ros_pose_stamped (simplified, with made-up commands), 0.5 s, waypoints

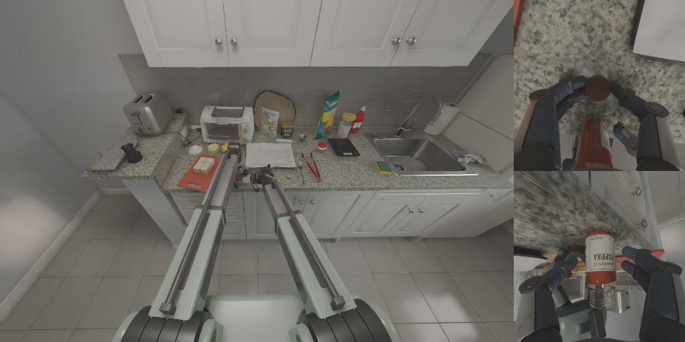R 722 90 955, 51 57 -64, -75 67 0, 64, tips 0 -41 145, 12 40 146, -12 40 146. L 798 99 931, 23 -2 -97, 10 -99 4, 36, tips 0 26 145, 12 -26 146, -12 -28 146. Camera 42 -1 1690, 72 -1 -70, -1 -100 0
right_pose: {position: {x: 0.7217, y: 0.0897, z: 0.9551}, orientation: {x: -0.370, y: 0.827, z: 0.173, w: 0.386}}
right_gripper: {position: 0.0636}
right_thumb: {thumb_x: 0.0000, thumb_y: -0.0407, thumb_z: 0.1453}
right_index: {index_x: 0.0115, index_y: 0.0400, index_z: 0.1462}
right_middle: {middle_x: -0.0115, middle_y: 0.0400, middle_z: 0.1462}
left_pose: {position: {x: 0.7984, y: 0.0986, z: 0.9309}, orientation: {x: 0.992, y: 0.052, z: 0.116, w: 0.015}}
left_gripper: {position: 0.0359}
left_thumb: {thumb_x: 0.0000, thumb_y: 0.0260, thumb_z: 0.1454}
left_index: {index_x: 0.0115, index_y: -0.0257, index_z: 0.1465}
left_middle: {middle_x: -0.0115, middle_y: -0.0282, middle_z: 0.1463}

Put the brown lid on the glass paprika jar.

right_pose: {position: {x: 0.7217, y: 0.0897, z: 0.9551}, orientation: {x: -0.366, y: 0.829, z: 0.171, w: 0.387}}
right_gripper: {position: 0.0538}
right_thumb: {thumb_x: 0.0000, thumb_y: -0.0357, thumb_z: 0.1453}
right_index: {index_x: 0.0115, index_y: 0.0350, index_z: 0.1462}
right_middle: {middle_x: -0.0115, middle_y: 0.0350, middle_z: 0.1462}
left_pose: {position: {x: 0.7988, y: 0.0983, z: 0.9408}, orientation: {x: 0.990, y: 0.074, z: 0.116, w: 0.017}}
left_gripper: {position: 0.0176}
left_thumb: {thumb_x: 0.0000, thumb_y: 0.0151, thumb_z: 0.1426}
left_index: {index_x: 0.0115, index_y: -0.0171, index_z: 0.1447}
left_middle: {middle_x: -0.0115, middle_y: -0.0216, middle_z: 0.1453}
